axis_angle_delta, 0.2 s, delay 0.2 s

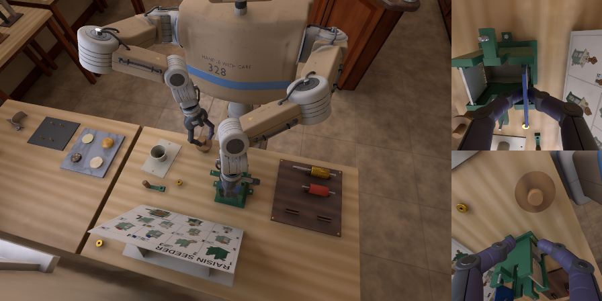R 287 -78 144, 15 21 -97, -82 58 0, 28, tips 0 -23 146, 0 22 146. L 449 65 145, -3 -8 -100, 100 1 -3, 0, tips 0 7 146, 0 -8 146. Base. Camera 706 153 913, -45 -16 -88, -26 97 -4

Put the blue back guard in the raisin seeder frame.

right position: 0.0 -0.1 0.0; rotation: -1.00 0.01 0.08 0.1; gripper: 2.8; thumb: 0.0 0.0 0.0; index: 0.0 0.0 0.0
left position: 0.0 -0.4 -3.0; rotation: 1.00 -0.06 -0.01 4.2; thumb: 0.0 -0.9 -0.4; index: 0.0 1.4 -0.7
base: 0.0 0.0 0.0
